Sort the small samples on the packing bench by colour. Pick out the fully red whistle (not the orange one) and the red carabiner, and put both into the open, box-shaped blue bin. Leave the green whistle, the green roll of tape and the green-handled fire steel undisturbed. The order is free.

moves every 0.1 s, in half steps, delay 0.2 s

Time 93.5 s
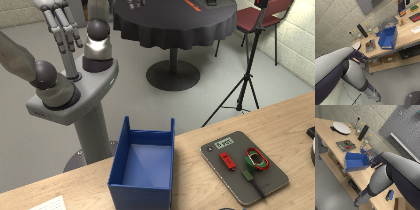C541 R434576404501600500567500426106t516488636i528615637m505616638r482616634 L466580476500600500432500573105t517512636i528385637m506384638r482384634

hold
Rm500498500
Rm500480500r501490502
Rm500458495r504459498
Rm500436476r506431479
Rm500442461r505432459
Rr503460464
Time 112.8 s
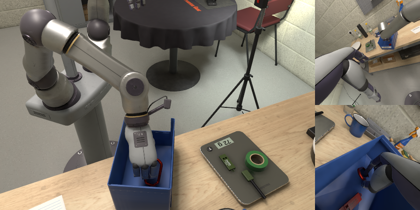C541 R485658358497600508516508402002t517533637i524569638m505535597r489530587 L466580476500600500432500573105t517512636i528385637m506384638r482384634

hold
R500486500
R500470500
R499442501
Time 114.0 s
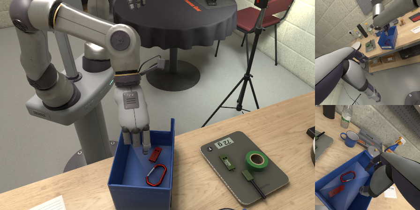C541 R481626362497600508516508402033t516513637i526589639m505536598r489530588 L466580476500600500432500573105t517512636i528385637m506384638r482384634

R473468524t500486498
R484488515i501509499
R496496504
hold
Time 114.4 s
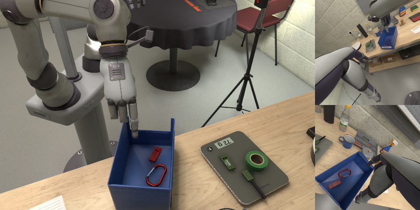C541 R474612368497600508516508402064t517492637i528610638m505536598r489530588 L466580476500600500432500573105t517512636i528385637m506384638r482384634

hold
hold
hold
hold
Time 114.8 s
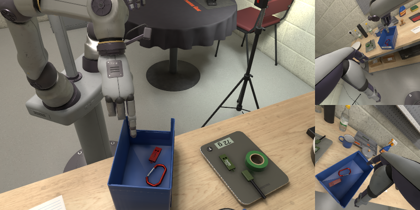C541 R474612368497600508516508402071t516488636i528615637m505536598r489530588 L466580476500600500432500573105t517512636i528385637m505384638r482384634

hold
hold
hold
hold
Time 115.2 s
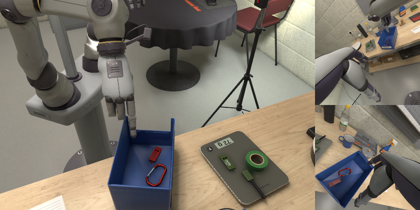C541 R474612368497600508516508402071t516488636i528615637m506536598r489530588 L466580476500600500432500573105t517512636i528385637m506384638r482384634

hold
hold
hold
hold
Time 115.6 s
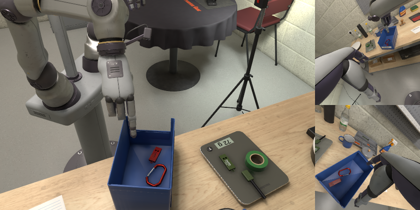C541 R474612368497600508516508402071t516488636i528615637m506536598r489530588 L466580476500600500432500573105t517512636i528385637m506384638r482384634

done
